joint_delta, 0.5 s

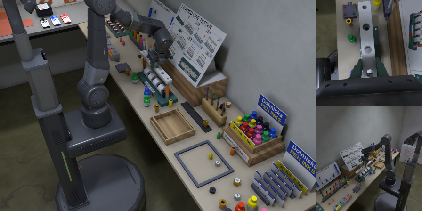R joints -9 20 99 28 61 -95, 441 94 160, 0 41 -91, 100 0 0, 33. Torso joints 404. Base. Camera -170 -1174 1088, 33 68 -65, 89 -45 -1

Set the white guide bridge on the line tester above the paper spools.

R500512507506484489494 B500500500
